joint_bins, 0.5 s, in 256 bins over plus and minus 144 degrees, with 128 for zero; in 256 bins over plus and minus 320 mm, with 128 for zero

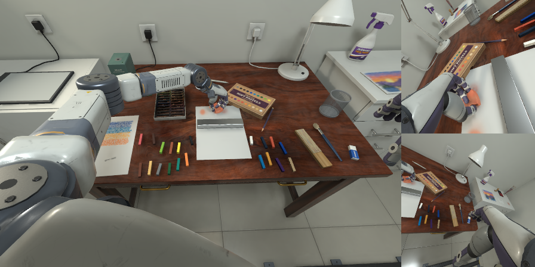R joints 111 53 -80 129 -99 94 -105, 449 -168 1081, 0 0 -100, 100 0 0, 96, tips 15 -12 123, 21 106 124, 4 106 125, -13 107 122, -28 104 102. L joints 69 43 -82 68 89 -42 -17, 684 252 768, 0 0 -100, -81 59 0, 19, tips 15 -25 125, 21 -69 126, 5 -48 122, -12 -69 122, -17 -32 72. Torso joints 619. Base. Camera 116 36 1325, 55 30 -78, 47 -88 0

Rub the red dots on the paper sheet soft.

128 128 128 128 128 128 128 255 128 128 128 128 128 128 128 128 128 128 128 128 128 128 128 128 132 127 132 129 129 128 47 128 128 128 128 128 128 128 128 128 128 128 128 128 128 128 128 128 128 128
